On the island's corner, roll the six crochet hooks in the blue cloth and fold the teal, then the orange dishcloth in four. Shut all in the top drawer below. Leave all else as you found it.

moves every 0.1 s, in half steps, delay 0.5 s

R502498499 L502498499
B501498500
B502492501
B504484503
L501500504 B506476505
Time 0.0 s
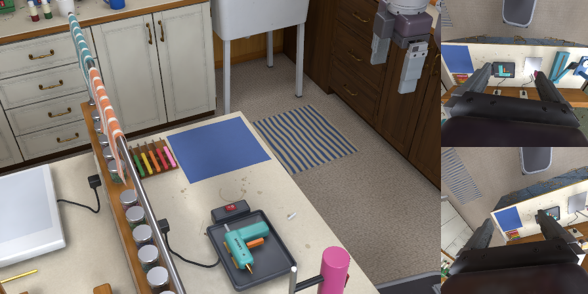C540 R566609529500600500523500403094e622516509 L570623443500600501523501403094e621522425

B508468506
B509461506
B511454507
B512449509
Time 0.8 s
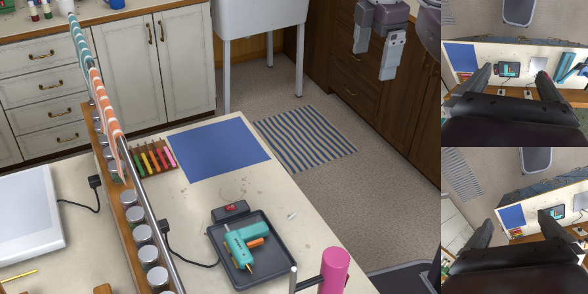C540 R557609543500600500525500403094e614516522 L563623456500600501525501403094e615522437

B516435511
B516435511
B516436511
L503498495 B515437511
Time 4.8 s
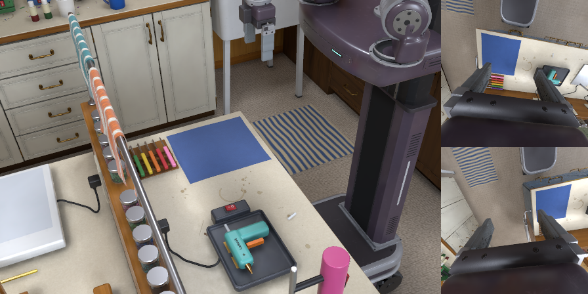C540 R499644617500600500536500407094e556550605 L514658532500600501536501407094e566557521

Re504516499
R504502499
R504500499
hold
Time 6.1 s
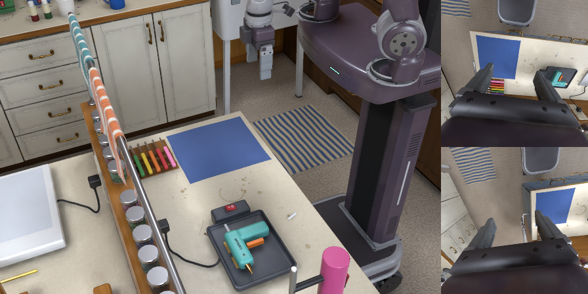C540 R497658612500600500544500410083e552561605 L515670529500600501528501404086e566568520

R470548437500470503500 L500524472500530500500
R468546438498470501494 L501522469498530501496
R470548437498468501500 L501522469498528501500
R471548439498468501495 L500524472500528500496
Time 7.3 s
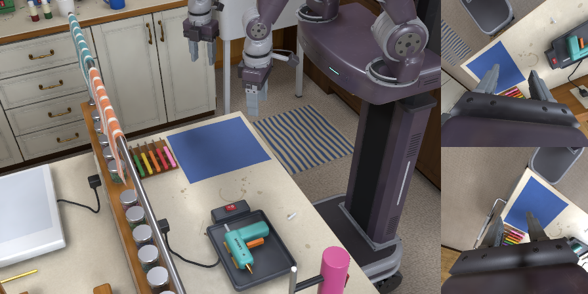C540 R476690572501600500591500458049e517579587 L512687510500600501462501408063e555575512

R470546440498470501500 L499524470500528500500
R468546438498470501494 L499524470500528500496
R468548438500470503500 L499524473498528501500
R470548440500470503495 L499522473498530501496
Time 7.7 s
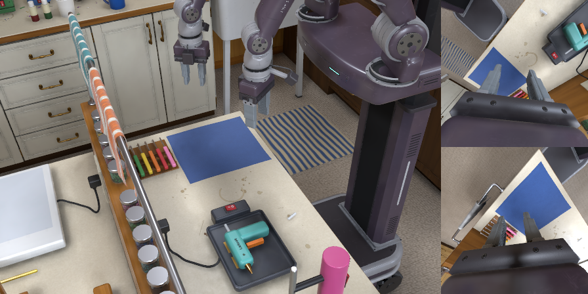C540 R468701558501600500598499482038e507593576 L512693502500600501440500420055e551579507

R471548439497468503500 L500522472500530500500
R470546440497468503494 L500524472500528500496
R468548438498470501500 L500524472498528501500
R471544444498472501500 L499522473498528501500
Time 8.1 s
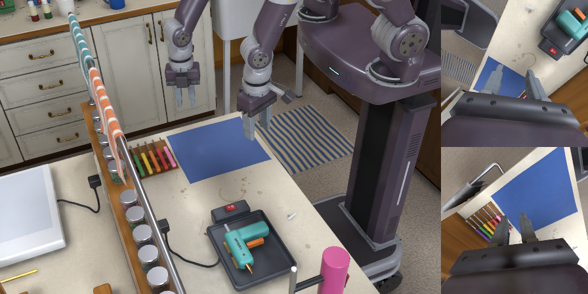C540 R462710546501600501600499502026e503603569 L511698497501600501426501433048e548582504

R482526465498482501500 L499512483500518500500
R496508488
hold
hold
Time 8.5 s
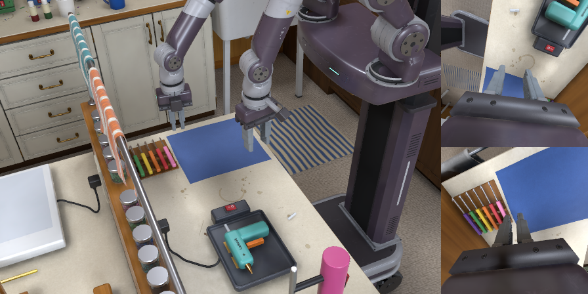C540 R455722531500600500596499527015e499624560 L511704489500600501412501453040e544587498

hold
hold
hold
R501496502
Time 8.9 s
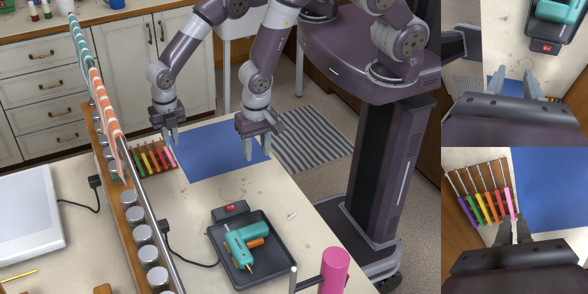C540 R451727525501600500593499537015e499632558 L510706486501600501407501463040e543588496

hold
hold
hold
R497510505
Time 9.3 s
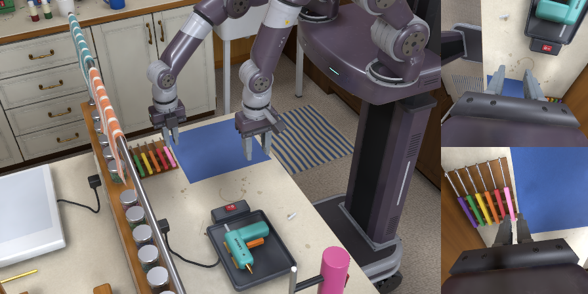C540 R451727525500600500593500537015e499632558 L510706486500600500407500463040e543588497

R491520508500498500500
R491526508
R494530505
R498534504
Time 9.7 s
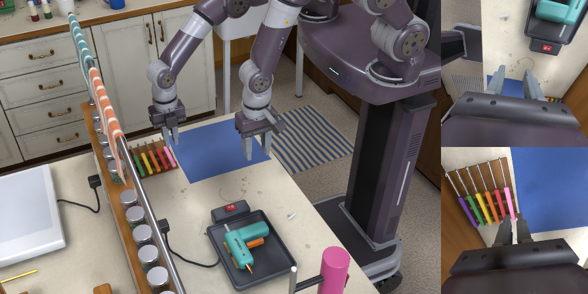C540 R451727525500600500593500537015e499632558 L510706486500600500407500463040e543588497

R503534503
R504520502
hold
R501498502
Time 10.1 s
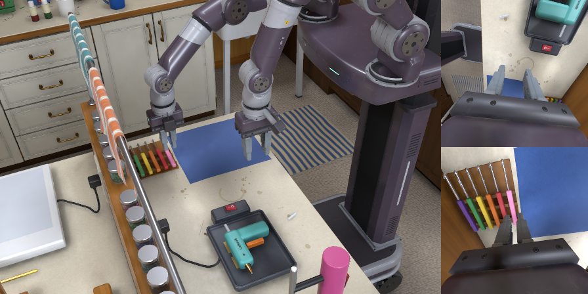C540 R449733526500600500593500538015e498639559 L510706486500600500407500463040e543588497

R501498502
hold
hold
R503502500
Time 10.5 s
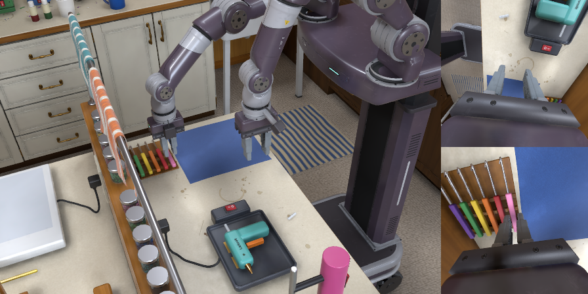C540 R449738526500600500593500538015e498643559 L510706486500600500407500463040e543588497

R503508500
R501510502
R501508502
R501508502
R504508502
hold
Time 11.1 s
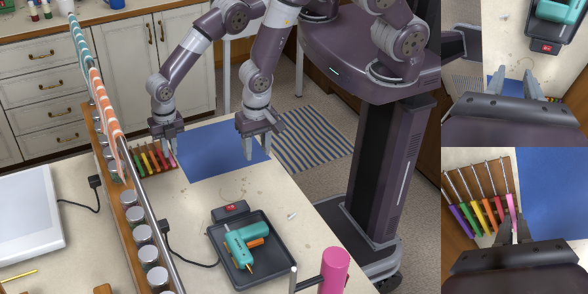C540 R449739526500600500593500538015e498645559 L510706486500600500407500463040e543588497

hold
R501498502
R501498502501502502500
hold
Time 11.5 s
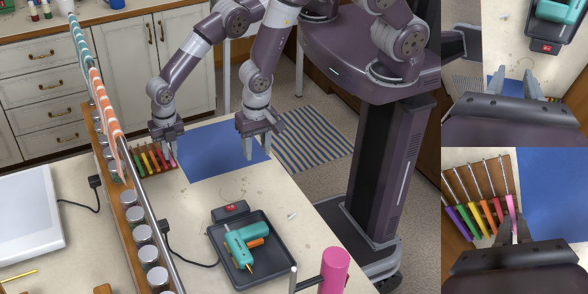C540 R449741526500600500593500538015e498647559 L510706486500600500407500463040e543588497

hold
hold
hold
hold
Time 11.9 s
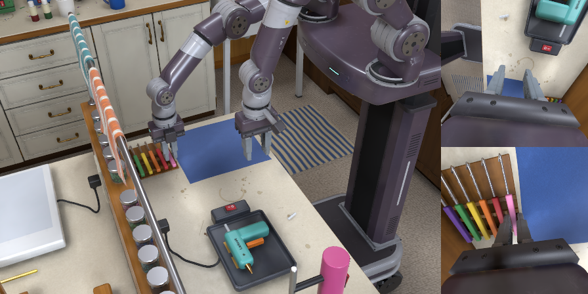C540 R449741526500600500593500537015e498648559 L510706486500600500407500463040e543588497

hold
R504496502
hold
R503498503
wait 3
R503502500
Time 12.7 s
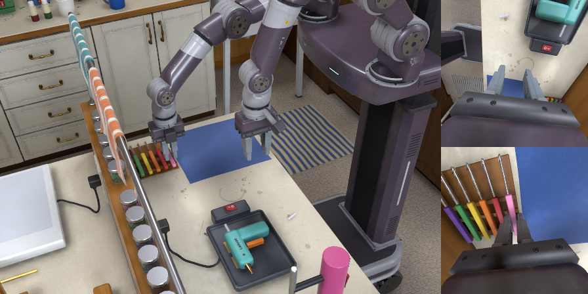C540 R449741526500600501593500537015e498647559 L510706486500600500407500463040e543588497

R503504500
R503504503497500500500
R503504503
R503504503
R501498502
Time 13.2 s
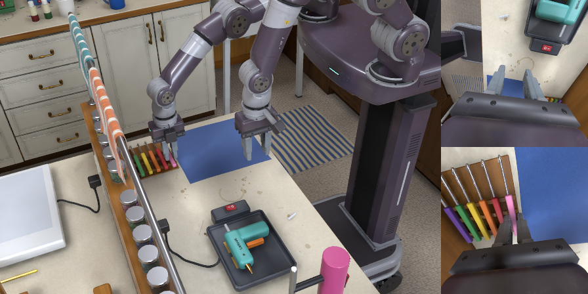C540 R449741526500600501593500537015e498648559 L510706486500600500407500463040e543588497

R503498500
R503498500
hold
hold
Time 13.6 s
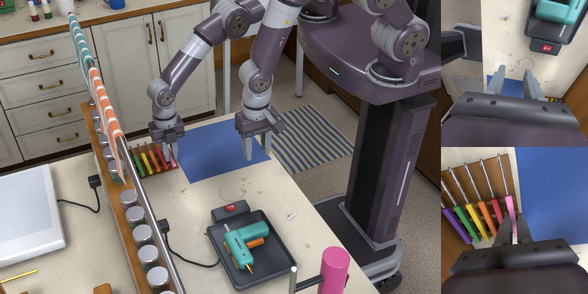C540 R449742526500600500593500537015e498648559 L510706486500600500407500463040e543588497

hold
R503498500500498500495
R501498502502498499500
R501498502502500499497
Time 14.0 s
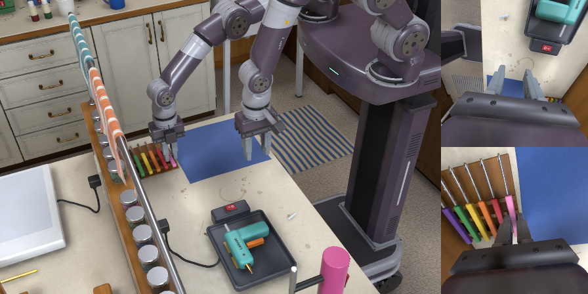C540 R449742526500600500593500537015e498648559 L510706486500600500407500463040e543588497

R501498502500500500500
R503498500498500501497
R504498502500500500497
R503498503500500500497
R501498502500500500497
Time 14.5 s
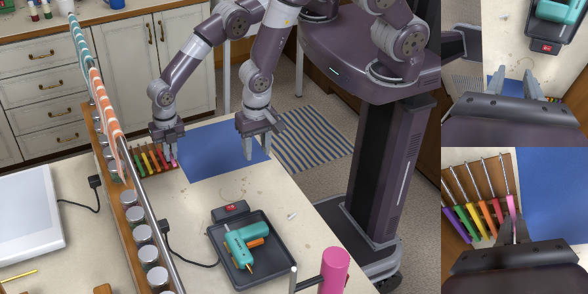C540 R449742526501600500593499538011e498649559 L510706486500600500407500463040e543588497

R501498502500500500497
R504498502500500500497
R504498502500500500497
R501496502501500502497
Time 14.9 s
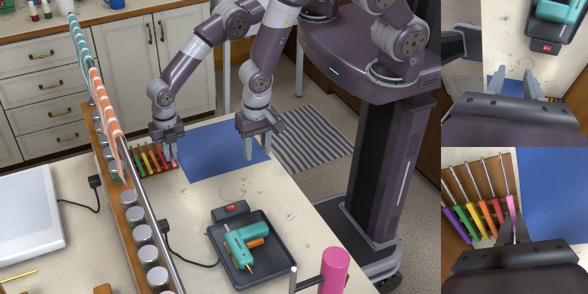C540 R449742526501600500593499538011e498649559 L510706486500600500407500463040e543588497

R501486502501500502497
R501478502498500501497
R504474502498500501497
R504474502500500500497
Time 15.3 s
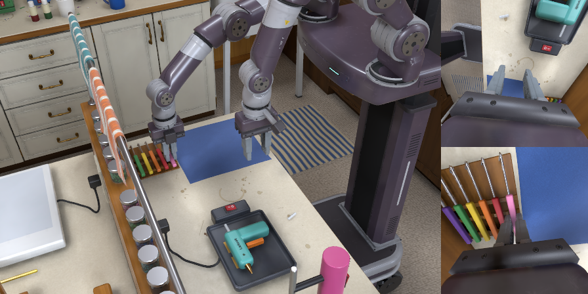C540 R449742526501600500593499538011e498649559 L510706486500600500407500463040e543588497

R507476502500500500497
R514478504500500500497
R521480507500500500497
R525482506500500500497
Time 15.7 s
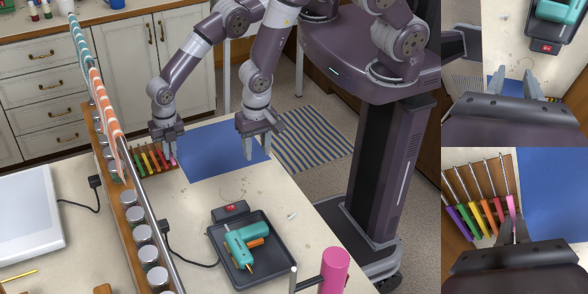C540 R449739526500600500593500538011e498644559 L510706486500600500407500463040e543588497

R519488505500500500497
R508496504502500499497
R503500503502500499497
R501498502500500500497
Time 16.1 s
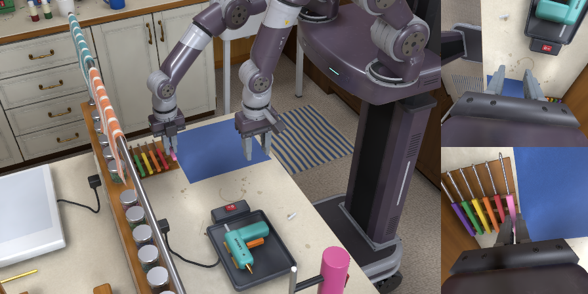C540 R451735526499600500593501538011e498636559 L510706486500600500407500463040e543588497

R501498502500500500497
R501498502500500500497
R501498502500500500497
R510498502500500500497
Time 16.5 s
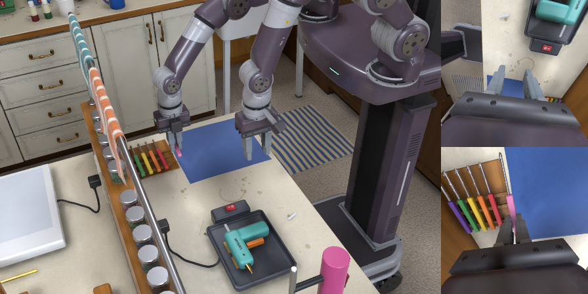C540 R454733527500600500593500538011e499634558 L510706486500600500407500463040e543588497

R545498508500500500497
R582498513498500501497
R598498516498500501497
R593500517500500500497
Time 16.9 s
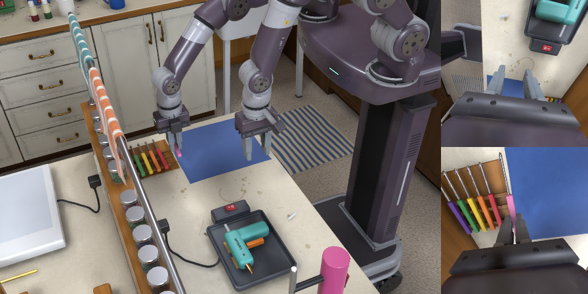C540 R454733527500600500593500538011e499634558 L510706486500600500407500463040e543588497

R582502516500500497497
R571504515500500497497
R558506512502500499497
R547506511500500500497
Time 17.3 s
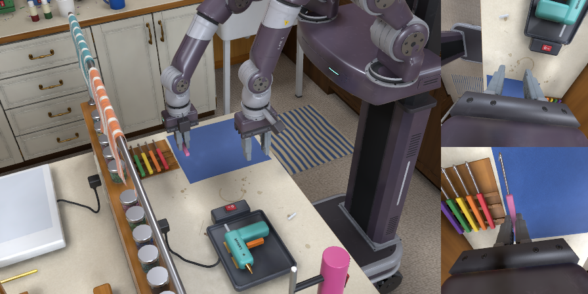C540 R465734529499600500593501538011e503622557 L510706486500600500407501463040e543588497

R537508508499500498497
R530510509499500498497
R522512508500500500497
R518514506500500500497
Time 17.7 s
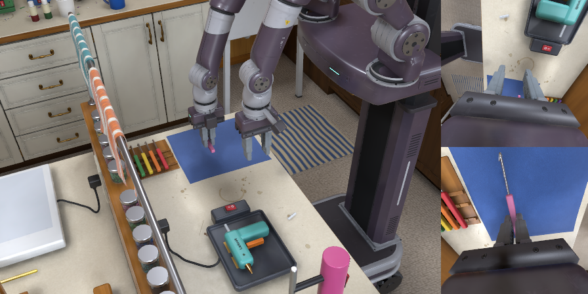C540 R481734532499600500593501538011e508616554 L510706486500600500407501463040e543588497

R515518506502500499497
R510518502500500500497
R506510501500500500497
R503502503500500500497
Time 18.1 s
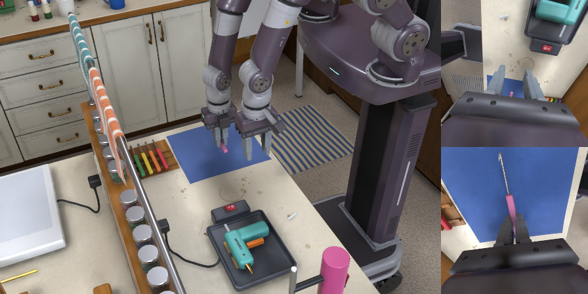C540 R489737534500600499593501538011e510616553 L510706486500600500407500463040e543588497

R501498502500500500497
R501498502500500500497
R501498502500500500497
R501502502500500500497
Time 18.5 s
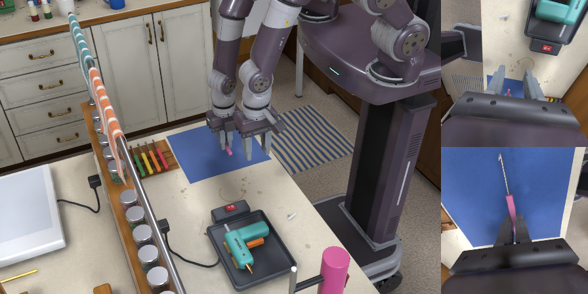C540 R491741534500600500593500538011e510619552 L510706486500600500407500463040e543588497

R501504502500500500497
R501504502498500501497
R501504502498502501497
R501504502500502500497
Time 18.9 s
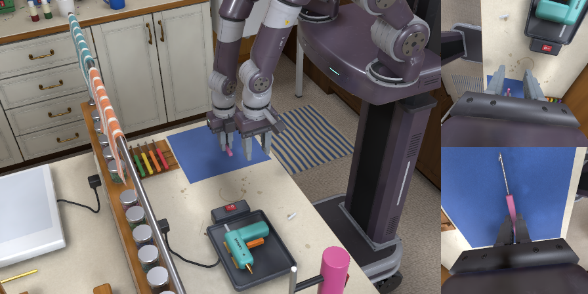C540 R491741534500600500593500538011e510619552 L510706486500600500407500463040e543588497

R500504500500500500497
R500504500500500500497
R503504500500500500497
R503504500500500500497
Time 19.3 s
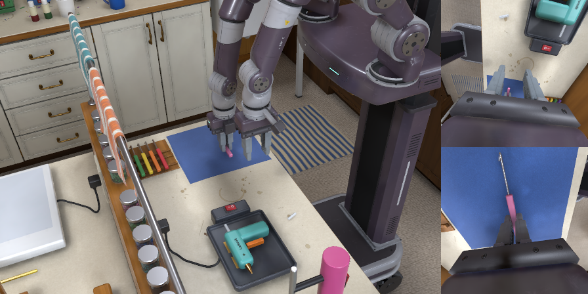C540 R491742535500600500593500537011e509620552 L510706486500600500407500463040e543588497

R501504502500500500497
R501504502500500500497
R501504502500500500497
R501504502500500500497
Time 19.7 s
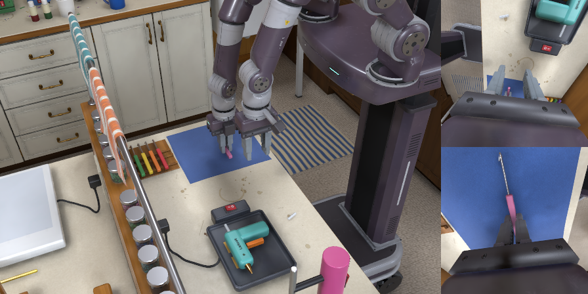C540 R491743534500600500593500537011e509621552 L510706486500600500407500463040e543588497

R501498502500500500497
R501498502500500500504
hold
hold
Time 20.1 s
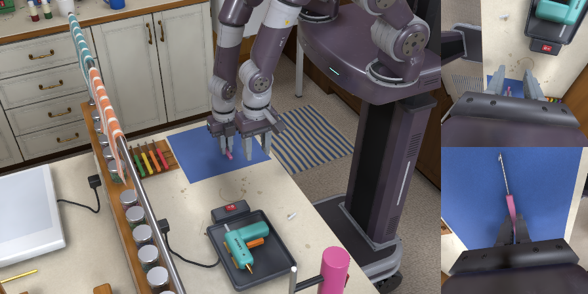C540 R491744534500600500593500537011e509622552 L510706486500600500407500463040e543588497

hold
hold
R501498502498500501510
R501498502498498501504
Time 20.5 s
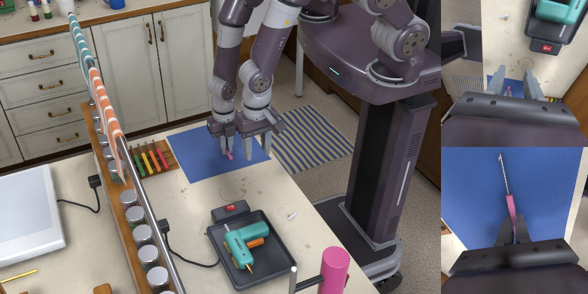C540 R491744534500600500593500537011e509622552 L510706486500600500407500463040e543588497

hold
hold
hold
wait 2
R501488502
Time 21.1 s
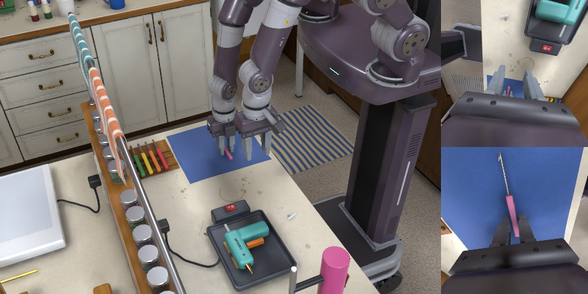C540 R491744534500600500593500538015e509622552 L510706486500600500407500463040e543588497

R501480502
R501476502
R498474501502502499500
R483470498501502502500
R464470493
R446472490
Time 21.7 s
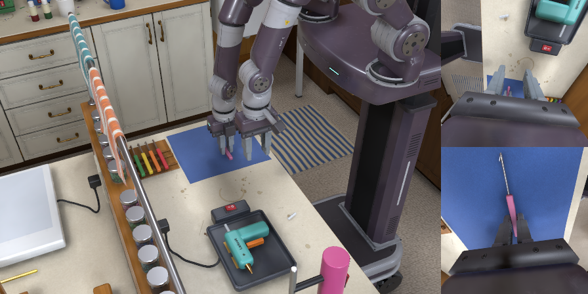C540 R491744534500600499593500538015e509621552 L510706486500600500407500463040e543588497

R434478489498500501500
R428488486498500504500
R426496485499500506500
R423500484499500506500
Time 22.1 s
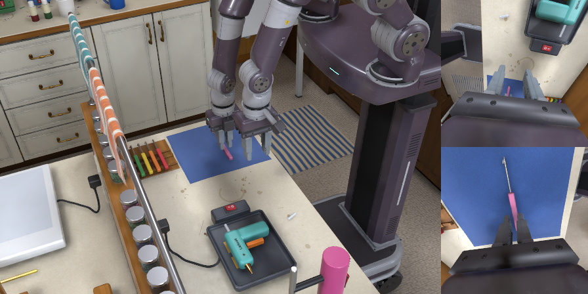C540 R488737534499600500593501537015e509616554 L510706486500600500407500463040e543588497

R418500484497500505500
R418500484497500505500
R425500486498500507500
R439500488498500507500
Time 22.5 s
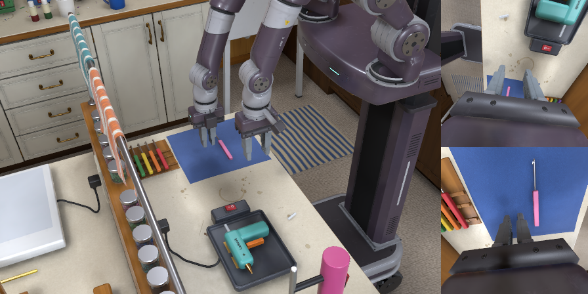C540 R474734531498600499593502537015e505620556 L510706486500600500407500463040e543588497

R452502488
R464506490498500504500
R474512493
R481516495
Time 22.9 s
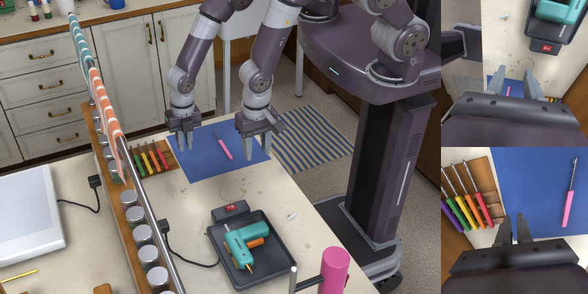C540 R456734527495600498593505537015e500631558 L510706486500600500407500463040e543588497

R489518499
R497512500
hold
R503498500
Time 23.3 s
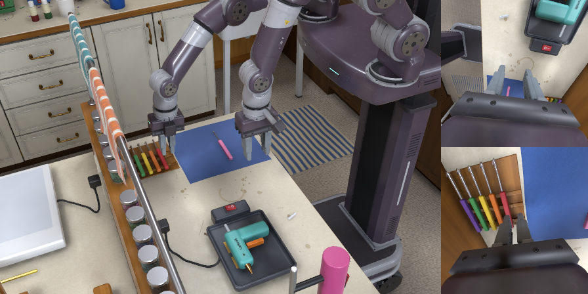C540 R447735524493600497593508537015e498638559 L510706486500600500407500463040e543588497

hold
hold
R501502502
R501506502
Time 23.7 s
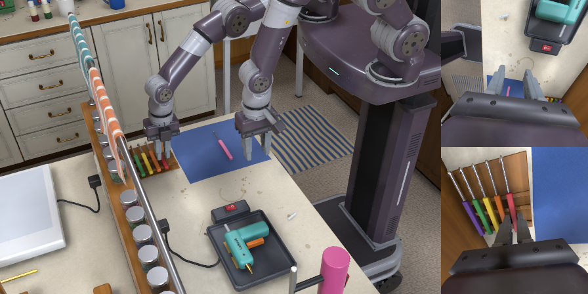C540 R444739523492600497592509537015e498646559 L510706486500600500407500463040e543588497

R503510503
R503508503
R501508502
R501508502
hold
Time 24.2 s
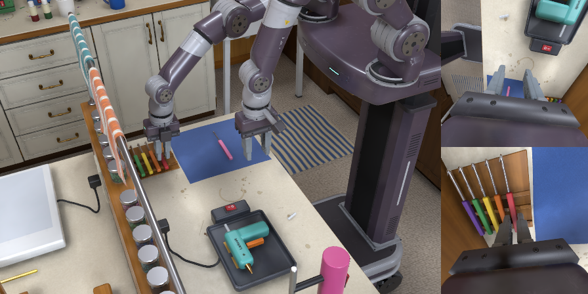C540 R444739523492600497592509537015e498648559 L510706486500600500407500463040e543588497

hold
R503498500500500500495
hold
R501498502500500500496
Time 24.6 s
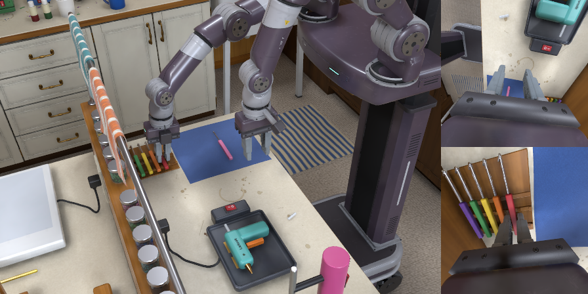C540 R444742523492600497592509537015e498651559 L510706486500600500407500463040e543588497

hold
hold
hold
R504490502
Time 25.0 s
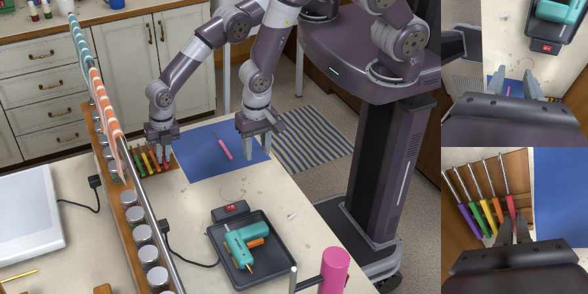C540 R444742523492600497592509537012e498651559 L510706486500600500407500463040e543588497

R505482503
R505476503
R508476504
R519476505
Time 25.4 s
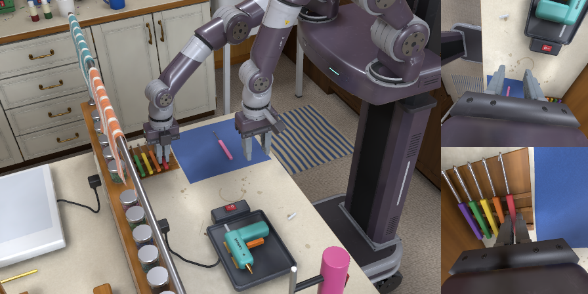C540 R443742523492600497592509537011e498652559 L510706486500600500407500463040e543588497

R532476508
R546478512500500497500
R555484515
R567490516502500496500
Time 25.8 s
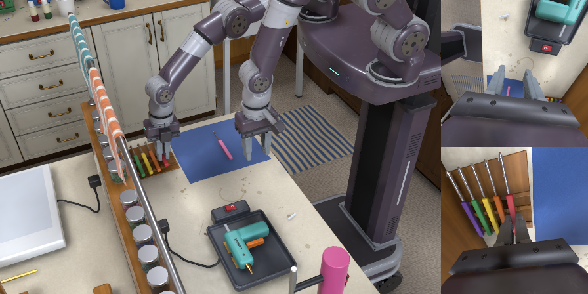C540 R444738524492600497592509537011e498645559 L510706486500600500407500463040e543588497

R578496517503500495500
R586500518502498493500
R594502522
R596502520502500496500
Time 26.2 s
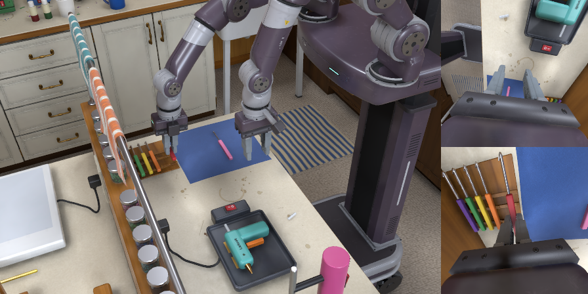C540 R451734525492600497592508537011e499635558 L510706486500600500407501463040e543588497

R593502520502500493500
R579504516502500493500
R562504514503500495500
R546506512502500496500
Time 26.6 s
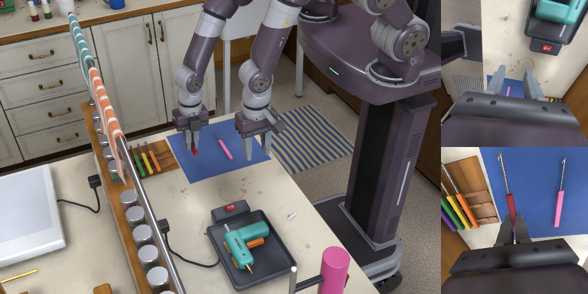C540 R471734530495600498592505538011e505620556 L510706486500600500407501463040e543588497

R533508509
R525512508
R521514507
R515516506
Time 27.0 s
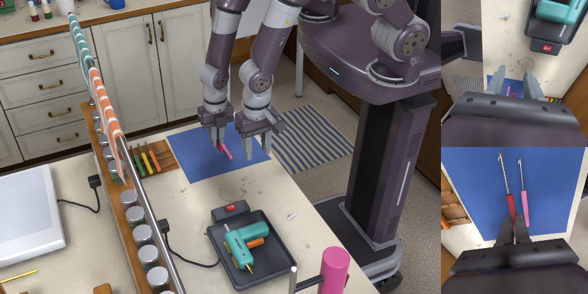C540 R486735533498600499593502538011e509616554 L510706486500600500407500463040e543588497

R511516504
R504510502
hold
R501498502
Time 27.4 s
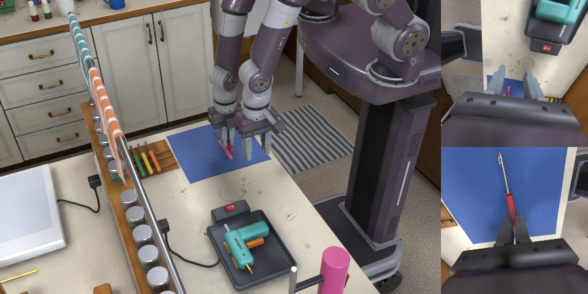C540 R493738535500600500593500538011e511616553 L510706486500600500407500463040e543588497

hold
hold
R501502502
R501504502
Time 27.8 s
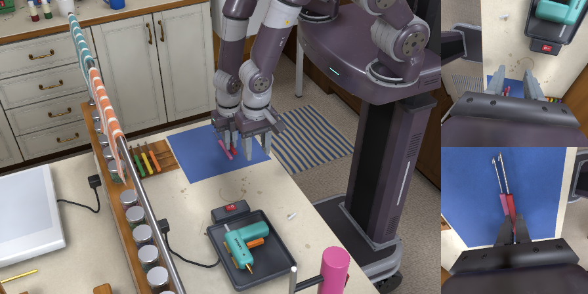C540 R494740535500600500593500538011e511618552 L510706486500600500407500463040e543588497

R501506502
R501506502
R501504502
R501504502
R501506502
R501506502
